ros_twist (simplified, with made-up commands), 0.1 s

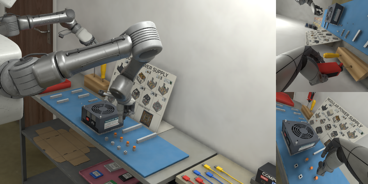R 567 -174 120, 0 0 -100, 88 48 0, 6, tips 17 35 122, 18 67 124, 7 47 81, -11 44 71. L 820 401 236, 64 -1 -77, 2 100 1, 36, tips 14 -22 134, 24 -75 136, 7 -75 136, -11 -74 131. Base. Camera -435 -1270 922, 64 65 -41, 74 -67 9

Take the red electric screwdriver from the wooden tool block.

right_twist: {linear: {x: 0.000, y: 0.000, z: 0.000}, angular: {x: 0.00, y: 0.00, z: 0.00}}
right_gripper: {position: 0.006}
right_thumb: {thumb_x: 0.000, thumb_y: 0.000, thumb_z: 0.000}
right_index: {index_x: 0.000, index_y: 0.000, index_z: 0.000}
right_middle: {middle_x: 0.000, middle_y: 0.000, middle_z: 0.000}
right_ring: {ring_x: 0.000, ring_y: 0.000, ring_z: 0.000}
left_twist: {linear: {x: 0.003, y: 0.001, z: 0.128}, angular: {x: 0.00, y: 0.00, z: 0.00}}
left_gripper: {position: 0.021}
left_thumb: {thumb_x: 0.000, thumb_y: 0.000, thumb_z: 0.000}
left_index: {index_x: 0.000, index_y: 0.000, index_z: 0.000}
left_middle: {middle_x: 0.000, middle_y: 0.000, middle_z: 0.000}
left_ring: {ring_x: 0.000, ring_y: 0.000, ring_z: 0.000}
cmd_vel: {linear: {x: 0.000, y: 0.000}, angular: {z: 0.00}}
